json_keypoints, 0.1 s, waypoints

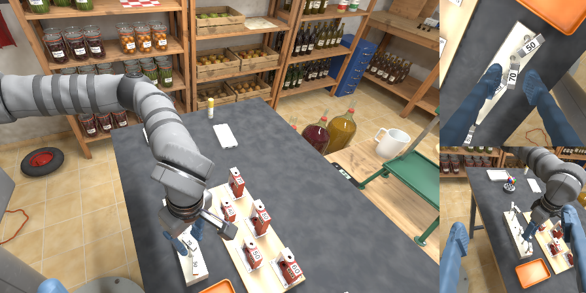R 282 -210 1256, 33 85 -41, 90 -15 42, 124. L 472 -62 979, 0 0 -100, -86 -52 0, 30. Camera 446 -298 1510, 24 68 -69, 96 -28 6
{"right": {"points": [241.5, -311.8, 1304.9, 217.1, -198.9, 1225.9, 346.0, -220.5, 1286.3]}, "left": {"points": [472.4, -62.7, 1098.6, 451.2, -75.3, 978.6, 493.7, -49.7, 978.6]}}

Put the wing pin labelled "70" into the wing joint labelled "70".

{"left": {"points": [472.1, -62.6, 1084.8, 451.2, -75.3, 964.8, 493.6, -49.6, 964.9]}}
